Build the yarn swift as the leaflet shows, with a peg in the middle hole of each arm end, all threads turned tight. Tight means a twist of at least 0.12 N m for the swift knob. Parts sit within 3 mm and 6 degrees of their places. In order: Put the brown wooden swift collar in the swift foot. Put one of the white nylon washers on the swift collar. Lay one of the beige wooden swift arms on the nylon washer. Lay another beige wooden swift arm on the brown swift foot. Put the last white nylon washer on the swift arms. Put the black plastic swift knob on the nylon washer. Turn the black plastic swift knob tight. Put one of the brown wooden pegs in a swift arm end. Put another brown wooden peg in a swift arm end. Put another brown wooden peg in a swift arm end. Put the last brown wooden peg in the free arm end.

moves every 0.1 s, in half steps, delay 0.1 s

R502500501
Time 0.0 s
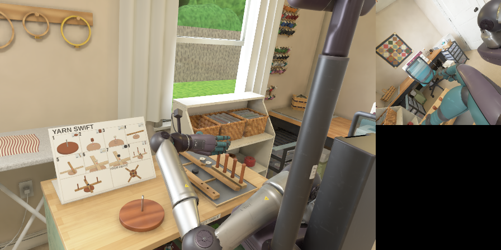C520 R536593490538519590592497462096t515488623i521606624m504606625r487607622l472604602e524619379

R502496501
R502488501e500488500
R502474499e500474500
R502458499e500460500
R504446499e500450500
R504434501e498440501
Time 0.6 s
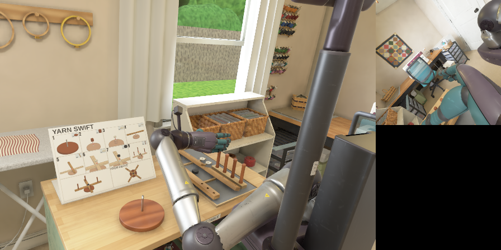C520 R536590490538519590592497462096t515488623i521606624m504606625r487607622l472604602e524616379

R504436501e498440501
R502440501e498442499
R502446501e500448500
R502446501e500448500
R502448501e502450501
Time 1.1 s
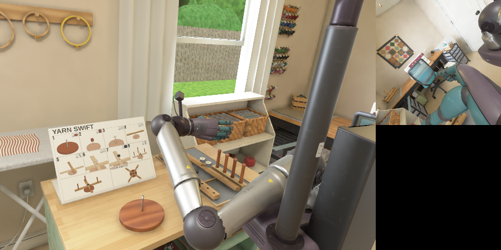C520 R536577490538519590592497462096t515488623i521606624m504606625r487607622l472604602e523604379

R502444501e500446500
R502446499e500448500
R502448499e500450500
R502452499e502452499
R504446501e500446500
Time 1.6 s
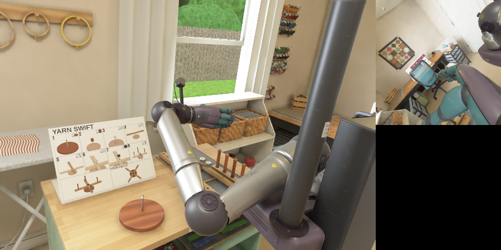C520 R536566490538519590592497462096t515488623i521606624m504606625r487607622l472604602e523593379

R504446501e500446500
R504446501e500448500
R502448501e500450500
R502450501e500450500
R502454501e502452501
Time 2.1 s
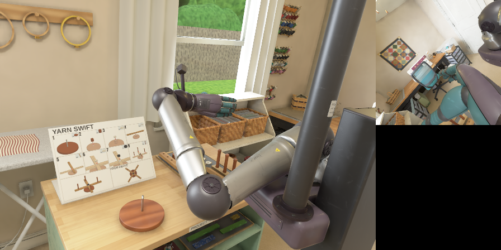C520 R536556490538519590592497462096t515488623i521606624m504606625r487607622l472604602e523583379

R502462499e504458499
R502476499e504472499
hold
hold
R504496501
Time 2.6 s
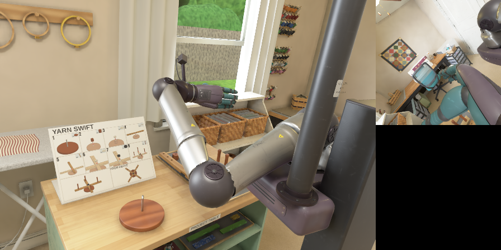C520 R536549490538519590592497462096t515488623i521606624m504606625r487607622l472604602e524575379

hold
hold
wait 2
R505498503
R509498513498500499500
R518496527497500497500e489488510
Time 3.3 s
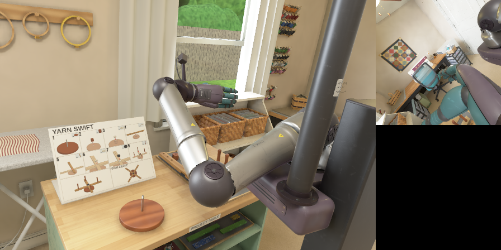C520 R536549490538519590592497462096t515488623i521606624m504606625r487607622l472604602e524575379

R528496544493500494500e480476520
R540496562490500491500e474468528
R552498578488500491500e469462539
R564500589485500488500e465452549
R578504599483498487500e463442556
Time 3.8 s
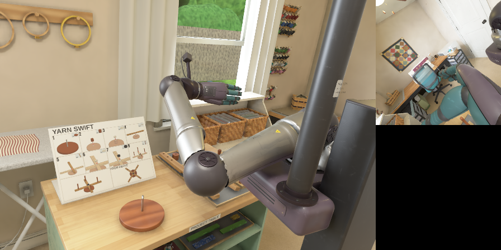C520 R542548499539522589592491462096t515488623i521606624m504606625r487607622l472604602e520570383

R590510606479496486500e461436570
R601518611475494485500e462430581
R613528612471492486500e464422590
R622540610466490489500
R629552606463486490500e476410609
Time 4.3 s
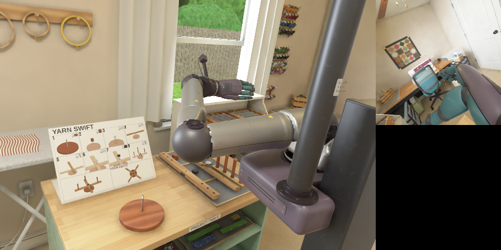C520 R559551521540532586591476467096t515488623i521606624m504606625r487607622l472604602e512557398

R634564597460482494500e484404616
R633578586459478498500e496396625
R626590570458474503500e508396626
R616598555460470510500e522392628
R601604539461466515500e535394627
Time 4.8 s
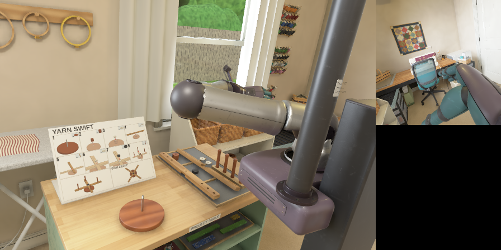C520 R585566540531553579593466486096t515488623i521606624m504606625r487607622l472604602e509538422

R582606526465464522500e550394627
R561604514469460525500e562394619
R538594504475456531500e574398612
R516580496481452532500e581406602
R494566492488448532500e583418592
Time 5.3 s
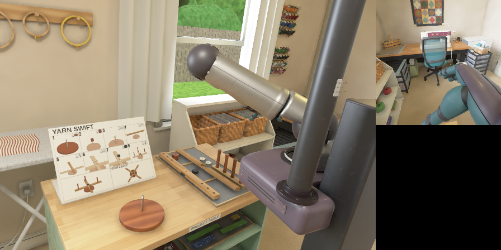C520 R600588546503573568596479518096t515488623i521606624m504606625r487607622l472604602e519517447

R475552492492446529500e582432581
R463536490498444524500
R457524491501442521500
R454518488502442515500
R452514485505442514500e551490559
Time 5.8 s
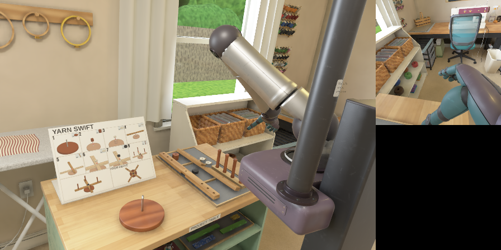C520 R594599545466574557585498553096t515488623i521606624m504606625r487607622l472604602e534505464

R454512480506444510500e544500555
R455510476506448508500
R460510473506452508500
R464508472506456508500
R470508472504460507500
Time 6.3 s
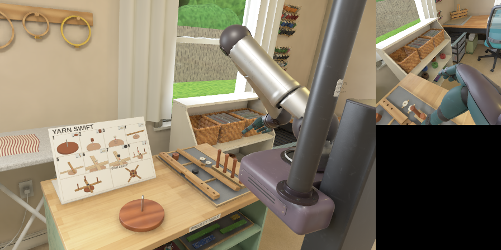C520 R583601540441569542559501581096t515488623i521606624m504606625r487607622l472604602e542505474

R476504473504466507500
R479502476505472505500
R485502479503480505500
R489502485503486505500
R494500490501490504500
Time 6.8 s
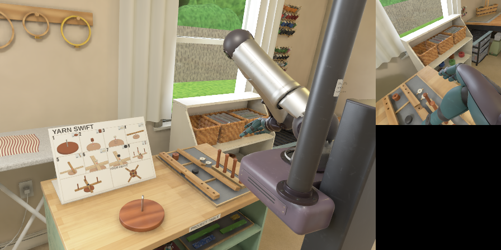C520 R577602535430566529539500592096t515488623i521606624m504606625r487607622l472604602e546507480

hold
hold
hold
hold
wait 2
R503498497
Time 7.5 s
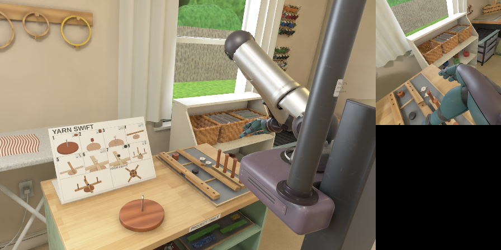C520 R576602534428564526535500594096t515488623i521606624m504606625r487607622l472604602e547508482

hold
hold
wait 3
Ri501500500r500489501l500498501
Ri502500500m501500500r500458494l502476507
Ri502500500m502500500r502437467l506446496
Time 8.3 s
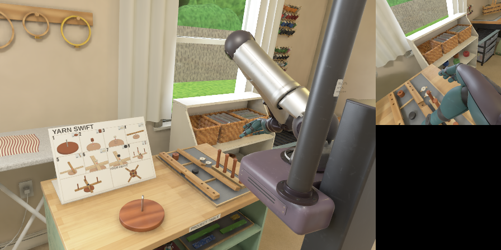C520 R576602534428564526535500594096t515488623i522606624m504606625r487599622l472602603e547508482

Rm502500500r503451448l507440468
Rl505463455
Rl501490466
Rl500500486
Rt500501500i500499500m500499500r500500495l500501494
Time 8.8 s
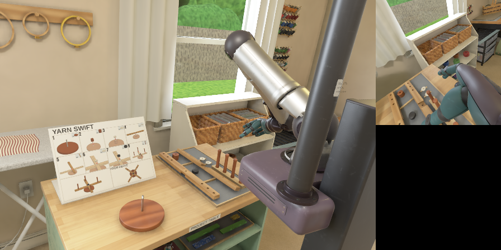C520 R576602534428564526535500594096t515488623i523606624m506606625r490540571l478538564e547508482

R490508508499498496500t500512501i500485501m500488500
R467522522498492491500
R440540538496486484500t500514501i501487500m500488500e461526484
R420554554495480480500t500511500i501489500m500488500e449536481
R405564562493478478500t500512500i500495500m500488500e446544478
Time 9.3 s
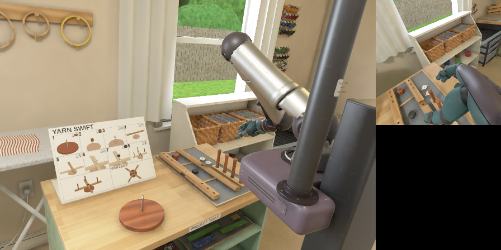C520 R570606538430568522530500595073t515503625i524589625m506592625r490540566l479539560e544509480

R398568564494476476500t500506500i500495500m500494500e448546478
R396568566496476474500t500505500i500496500m500495500e453550482
R396568566497474472500i500498500m500498500e458554487
R396570566497474472500t501513499i499494500m500493499r500501498l500500498e461558490
R396570566499476473500t500505500i500496500m500497500r500500499l500500499e467560493
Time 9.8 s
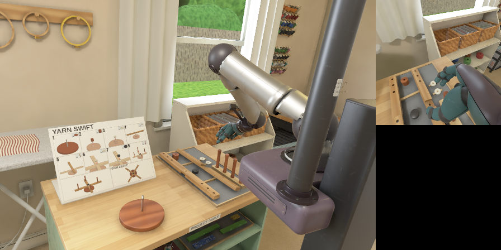C520 R550621551441580507512500599053t515513624i524581625m506582625r490540566l479539560e534519477

R396570566501476473500t501514498i499492499m500492498r500501498l500501498e473562499
R394568565501476473500t499494500i500503500m500502500r500500501l500500501e480564505
R394568565503476474500e485566509
R396568566503476474500e492570514
R398568566505476474500e497580520
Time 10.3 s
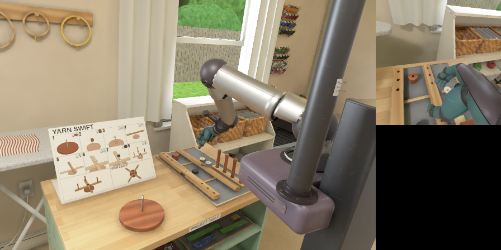C520 R528636564457590497495500600049t515515624i523580625m506579625r490540566l478539559e529532477

R398568564505476474500e504582524
R406562558506478477500e509582527
R421552550505482481500e510580523
R447536536505488487500e510560517
R472520520e507538512
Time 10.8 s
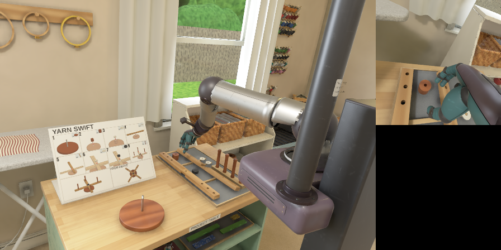C520 R510649577473596494479501598052t514514624i523581625m506580625r490540566l478539559e530547482

Re504518507
hold
R502498499500500500500
R502498499
hold
hold
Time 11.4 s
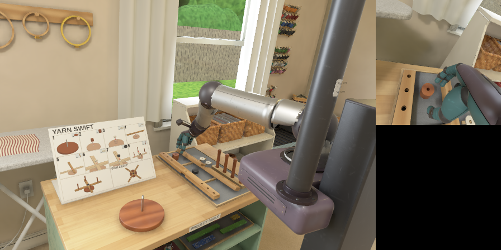C520 R507651578475597494477500597052t514514624i523581625m506580625r490540566l478539559e530551483

R487512509
R475526516
R470542519
R476548514
R485548509
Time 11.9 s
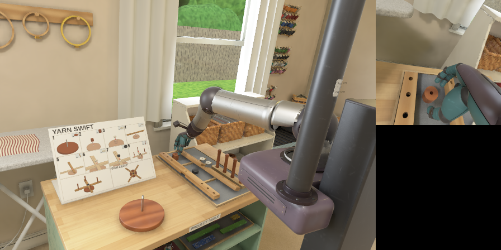C520 R503656581475597494477500597052t514514624i523581625m506580625r490540566l478539559e532556484

R495542505
R500528500
R502516499
R502504499
hold
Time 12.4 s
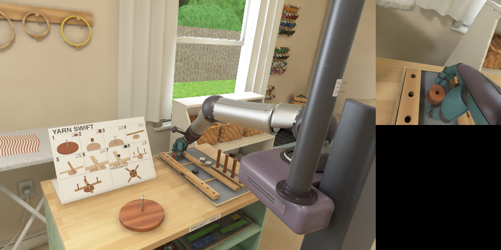C520 R502663582475597494477500597052t514514624i523581625m506580625r490540566l478539559e535564486

hold
Rt501506500i500495500m500496500
hold
Ri500495500m500496500
Rt500504500i500495500m500496500
Rt500503500i500495500m500496500
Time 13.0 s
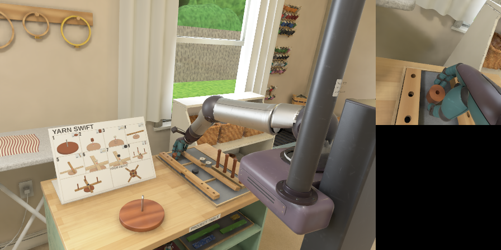C520 R502663582475597494477500597041t515519624i523575625m506576625r490540566l478539559e535565486

Rt500503500i500495500m500496500
Rt500503500i500495500m500496500
Rt500503500i500495500m500496500
Rt500503500i500495500m500496500
Rt500499500i501500500m500496500
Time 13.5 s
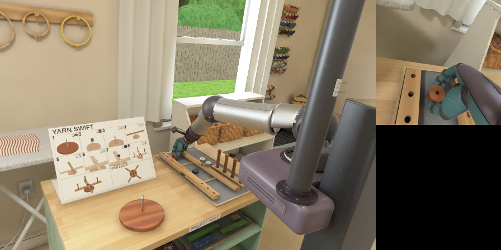C520 R502663582475597494477500597031t515523624i523568626m506569625r490540566l478539559e535565486

Rm500496500
Rt501511498i499494498m500497499r500500499l501500499
Rt502522495i498488497m500494497r500500497l501500497
Rt501521494m500494497
R502494499t501520495i499488497m500493497r500500497l501500497
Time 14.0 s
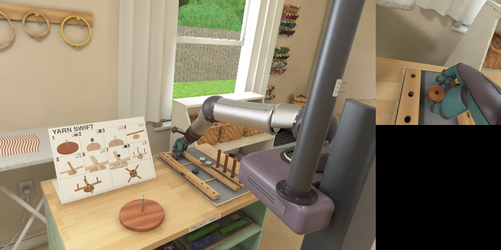C520 R502663582475597494477500597027t515525624i524567625m506567625r490540564l479539558e535565486

R502474499m500492497r500500497l501501498
R502450494t503520495i498487497m500491497l501501498
R499428479r500500497l500500498
R495418457t504521494i498487496l500500498
R490432421t503522494m499490497r500500497l500500498e446414438
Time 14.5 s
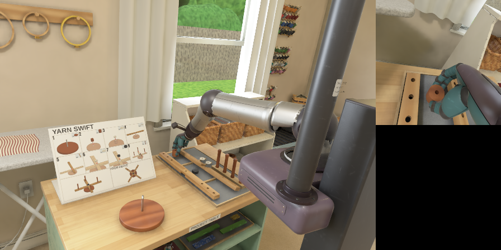C520 R502655580475597494477500597027t514525624i524567626m506567625r491540560l479540554e532559484

R484454388t503523493i498486496m499490496l500501498e438422420
R481472367t504526491i497485495m500489495r499501498e436432403
R479480358t504527491i497484495e440442396
R480482356r500501499l500501499e443454384
R480482356m500489496r500502499e450462382
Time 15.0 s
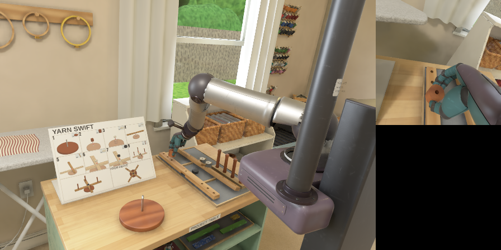C520 R497647557475597495477499597026t515526624i524567626m506566625r490541557l479541552e520543468

R480482356e458466377
R480482356e466470377
R480482356e473472373
R480482356e482472371
R479482358e491472369
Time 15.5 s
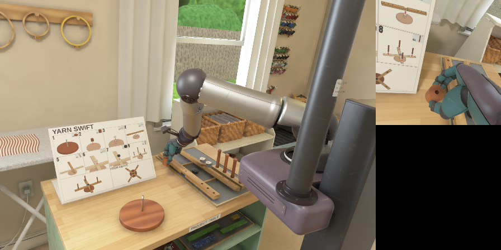C520 R492644528475597495477500597026t515526624i524567626m506566625r490542556l478541551e511536442

R479484358e499472369
R479484358e508470374
R480482356e517470372
R480482356e526466377
R479482358e534468379
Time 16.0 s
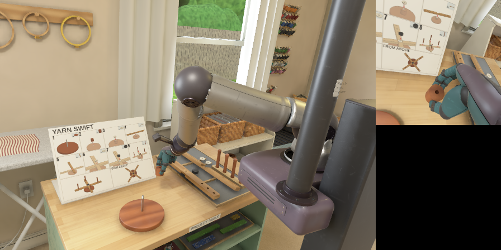C520 R487640499475597495477500597026t515526624i524567626m506566625r490542556l478541551e511531415

R480484363500502500500e539466388
R482484371e543468400
R486486395e539472421
R492490421e531480444
R494494451e519488468
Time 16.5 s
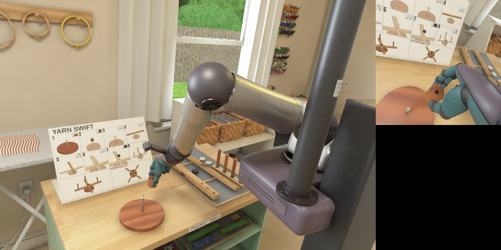C520 R483637474475597495478499598026t515526624i524567626m506566625r490542556l478541551e518525393

R497496472e510492484
Re503498495
hold
hold
hold
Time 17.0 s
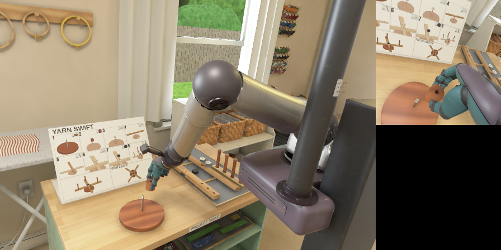C520 R482637469475597495478500598026t515526624i524567626m506566625r490542556l478541551e521523388

R484502483501500496500
R469504469502500492500
R462510463503500490500
R471514470504500493500t505527491i497483495
R484518481
R494520492
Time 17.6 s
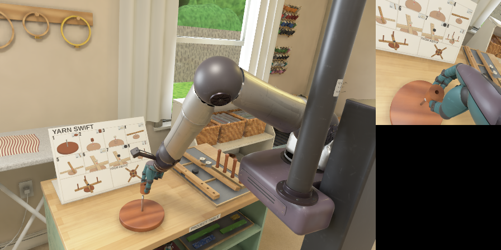C520 R477638464479598496478499598026t515526624i524567626m506566625r490542556l478541551e521521389

R499520498
R500518500
R502514501
hold
hold
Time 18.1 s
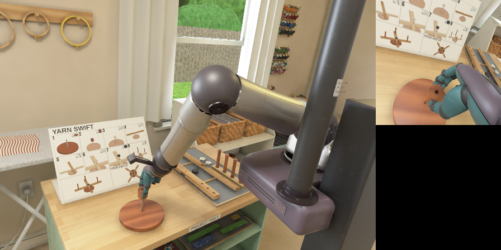C520 R476642463480598497478499598026t516526624i524567626m506566625r490542556l478541551e520525387

hold
hold
R502516501
R502536501
R502552499
R502556499
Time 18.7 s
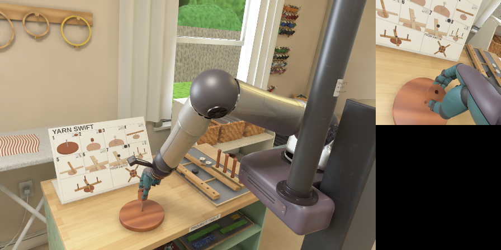C520 R476645463480598497478499598026t516526624i524567626m506566625r490542556l478541551e519528387

R502556499
R502552501
R502542501
R502532501t503527491i497483494
R502518501
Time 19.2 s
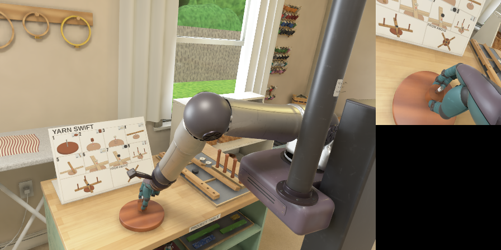C520 R476656463480598497478499598026t516526624i524567626m506566625r490542556l478541551e518540385

hold
hold
R502500499
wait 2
Rt501514497i499491498m500495498
Rt500499500i500499500m500499500
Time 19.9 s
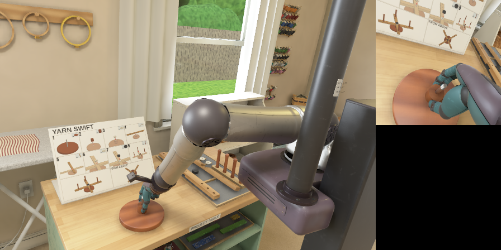C520 R476659463480598497478499598026t516526624i524567626m506566625r490542556l478541551e517542385

Rt500498500i500502500m500502500
R502500501t500496500i499504500m500505500
Rt500492500i499510500m500510500r500499502l500499501
Ri500509499m500509500r500497503l501497503
Rt500496500i500505499r500499506l500498505
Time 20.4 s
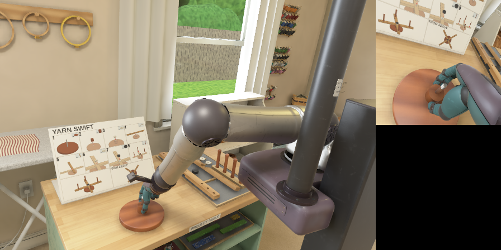C520 R476659463480598497478499598037t516520624i524573626m506571625r490542557l478541551e517543385

Rr500499504
R502486501i500499500r500500503l500500502
R502464501r500500502l501500502
R502440501t499501500r500500502
R502420501r500500502l500500502
